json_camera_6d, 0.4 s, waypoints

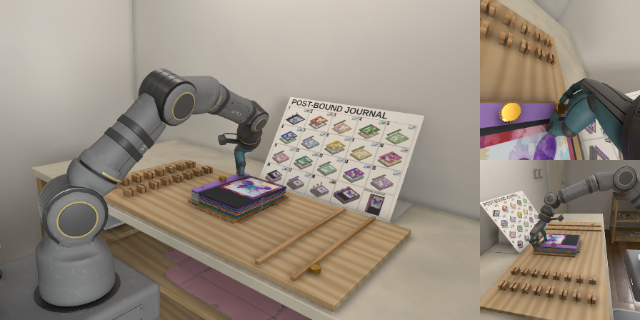R -1 43 1168, -4 97 26, -13 -26 96, 14, tips 15 21 91, 14 58 92, 5 36 61. Base. Camera 1254, 5 -96 -28
{"arm": {"position": [-0.001, 0.043, 1.168], "rotation": [-0.991, -0.006, -0.134, -0.128, -0.259, 0.957], "gripper": 0.014, "thumb": [0.015, 0.021, 0.091], "index": [0.014, 0.058, 0.092], "middle": [0.005, 0.036, 0.061]}, "base": [0.000, 0.000, 0.000]}

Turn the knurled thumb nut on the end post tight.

{"arm": {"position": [0.001, 0.041, 1.167], "rotation": [-0.711, 0.160, -0.685, -0.702, -0.227, 0.675], "gripper": 0.014, "thumb": [0.015, 0.020, 0.091], "index": [0.014, 0.058, 0.092], "middle": [0.005, 0.036, 0.062]}, "base": [0.000, 0.000, 0.000]}
